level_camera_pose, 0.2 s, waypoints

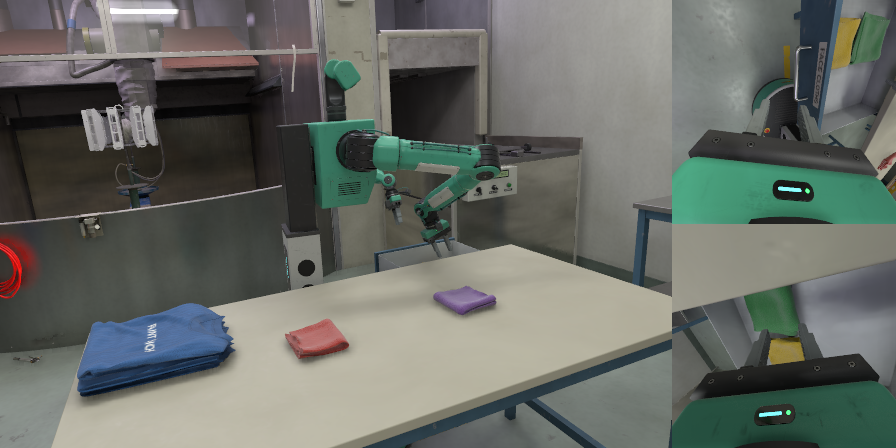R 405 578 1776, 36 93 6, -89 36 -29, 42. L 271 531 2153, 15 91 -40, 12 -42 -90, 42. Base. Camera 1383, -2 23 97, 100 7 0
R601644694536593506411536471042 L568633788515591460512458410042 B500500500

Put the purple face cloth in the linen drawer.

R601637694528596505407528478042 L568633788515591460512459410042
